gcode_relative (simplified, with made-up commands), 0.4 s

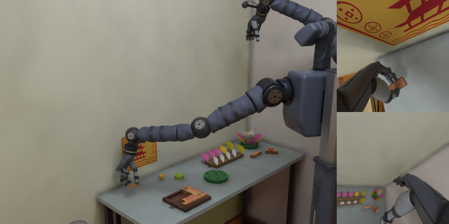R 451 141 1380, 0 0 -100, 100 0 0, 96, tips 15 -12 123, 21 106 124, 4 106 125, -13 107 122, -28 104 102. L 191 819 763, -45 -28 -85, -43 -76 48, 18, tips 15 -27 124, 23 -60 125, 6 -60 126, -10 -43 56, -22 -42 50. Base. Camera -1357 952 1509, 95 -19 -26, -20 -98 -2

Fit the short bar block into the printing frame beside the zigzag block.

T2 G91 G1 X-4.4 Y-7.6 Z2.0 A1.1 B-1.1 C2.0 S3.3
